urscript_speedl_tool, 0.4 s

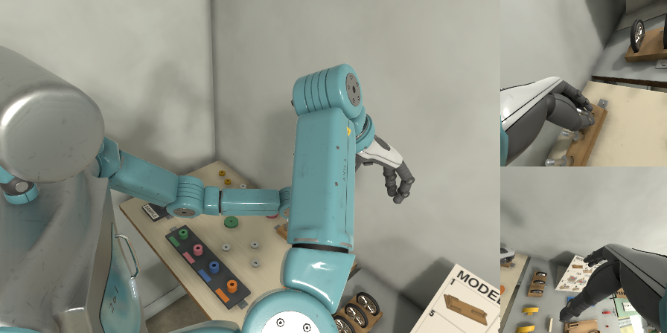R 201 375 440, 0 100 0, 98 0 22, 96, tips 15 -12 123, 21 106 124, 4 106 125. L 233 826 713, 0 100 0, -98 0 -19, 9, tips 15 -34 125, 24 -57 126, 6 -59 126. Base. Camera 1670, 2 59 81, 100 -3 0

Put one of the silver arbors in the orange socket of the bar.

speedl(in_tool([0.000, 0.000, 0.000, 0.00, 0.00, 0.00]), a=5) # right
rq_move(0) # right
set_thumb([0.000, 0.000, 0.000]) # right
set_index([0.000, 0.000, 0.000]) # right
set_middle([0.000, 0.000, 0.000]) # right
speedl(in_tool([0.008, 0.032, -0.064, 0.00, 0.00, 0.00]), a=5) # left
rq_move(255) # left
set_thumb([0.001, -0.007, -0.002]) # left
set_index([0.000, 0.002, 0.000]) # left
set_middle([0.000, 0.003, -0.001]) # left
set_base([0.000, 0.000, 0.000])
